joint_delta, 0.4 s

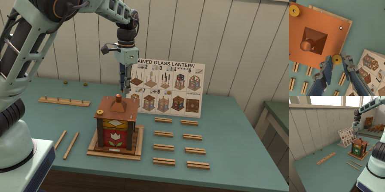R joints 92 30 69 102 -30 69 40, 376 -296 241, 0 0 -100, 82 57 0, 23. Torso joints 357. Base. Camera -375 -400 657, 86 2 -51, 7 -99 8

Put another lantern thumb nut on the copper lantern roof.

R505543495473453511398477
